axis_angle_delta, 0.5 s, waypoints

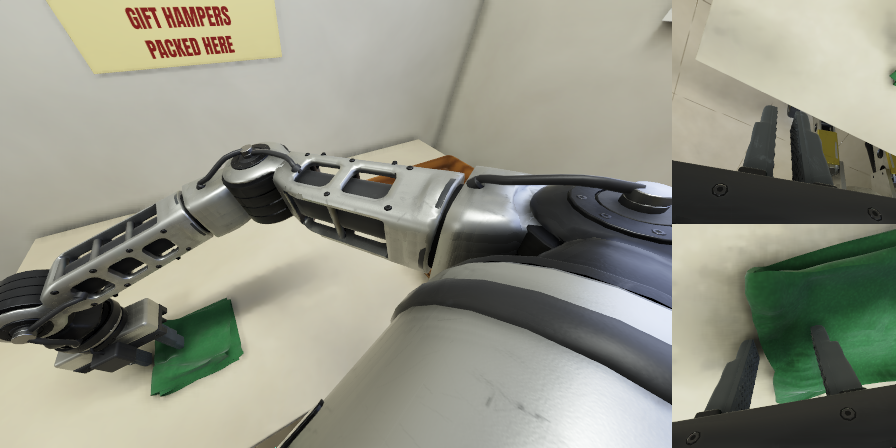R 403 94 21, -3 -10 -99, -26 -96 11, 45. L 328 314 203, -1 0 -100, -3 -100 0, 14. Base. Head -43 46. Camera 99 -55 471, 51 -48 -72, -68 -73 0

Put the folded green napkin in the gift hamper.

right position: 0.0 -0.1 -1.0; rotation: 0.48 -0.76 -0.43 0.1
left position: 0.0 0.0 0.0
head: 0.1 0.0
